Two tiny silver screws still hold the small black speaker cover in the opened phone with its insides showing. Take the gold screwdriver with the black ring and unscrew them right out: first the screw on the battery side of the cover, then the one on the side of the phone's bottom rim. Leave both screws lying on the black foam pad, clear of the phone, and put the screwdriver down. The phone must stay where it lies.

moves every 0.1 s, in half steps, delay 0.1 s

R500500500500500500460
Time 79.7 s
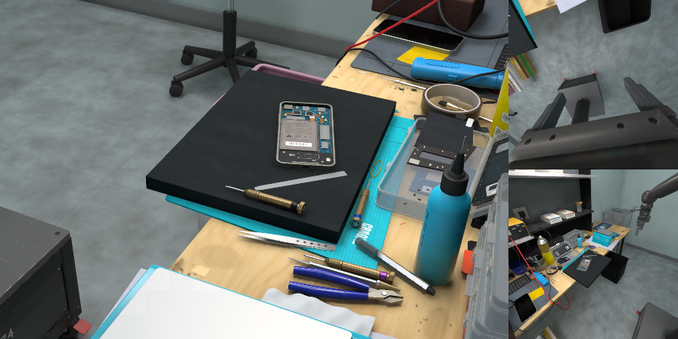C534 R427576403500600499458500409110e373476476

R516504504500500500460
R537514511500500500460
R566524518
R587532523501500502500
R598538527501500502460
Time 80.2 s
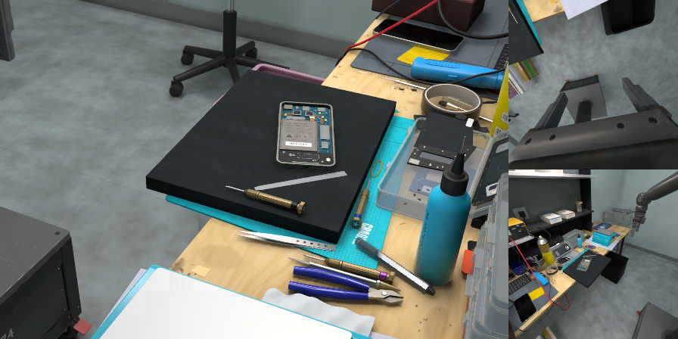C534 R437579406500600500458500409099e377478475

R601538526500500502460
R603538526500500500460
R602538528502500500460
R600538528502500500463
R603538526
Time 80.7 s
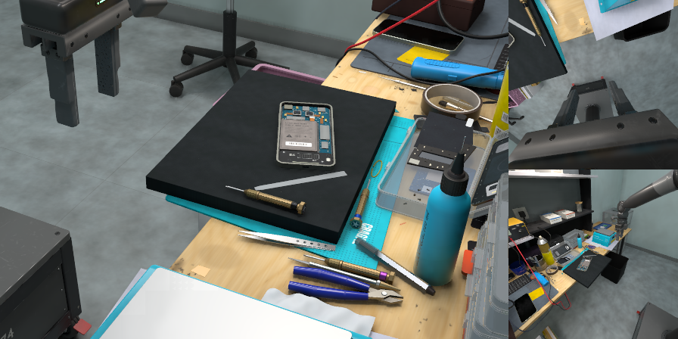C534 R464590413498600501458500409054e394488471

R603540526500498502500
R600540528
R598542527502500500500
R597546525502500500500
R593552524
